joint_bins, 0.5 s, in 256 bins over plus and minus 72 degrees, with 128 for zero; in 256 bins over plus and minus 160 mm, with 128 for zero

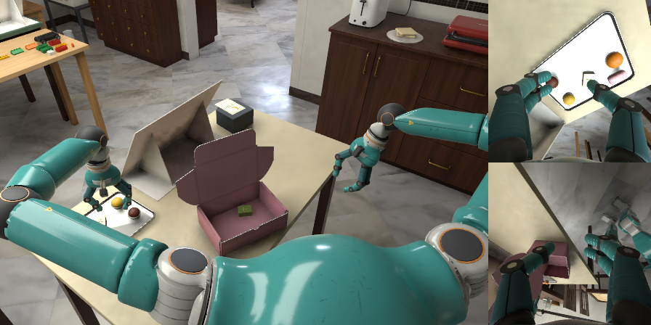R joints 115 81 -94 105 -61 61 14, 502 -202 162, 1 38 -93, -90 -40 -18, 44, tips 0 -31 145, 12 30 147, -12 30 147. L joints 94 93 -80 88 -79 78 116, 501 475 120, 0 1 -100, -18 98 1, 53, tips 0 36 145, 12 -35 147, -12 -35 147. Torso joints 415. Base. Camera -262 170 897, 76 -8 -64, -10 -100 1

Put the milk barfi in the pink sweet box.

128 128 128 128 128 128 128 89 128 128 128 128 128 128 128 128 128 128 118 119 97 135 124 106 108 128 128 128 128 128 128 128 128 128 128 128 128 128
